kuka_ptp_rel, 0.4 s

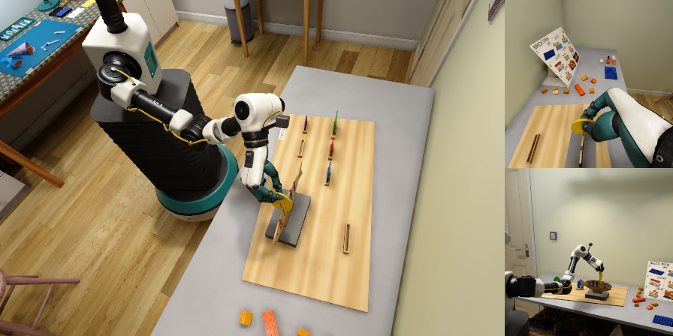R joints 71 24 66 -31 -105 100, 597 -560 245, 49 -24 -84, -52 -85 -5, 0, tips 14 38 124, 23 49 125, 9 53 125, -10 43 56, -22 42 51. Torso joints 219. Base. Camera 641 -863 864, -15 52 -84, 99 7 -14

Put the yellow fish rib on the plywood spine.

PTP_REL {A1 1.71, A2 -0.61, A3 -5.22, A4 -0.51, A5 1.12, A6 1.22}
SET_thumb({thumb_x 1.3, thumb_y -0.1, thumb_z 0.0})
SET_middle({middle_x -0.6, middle_y -1.6, middle_z -1.0})
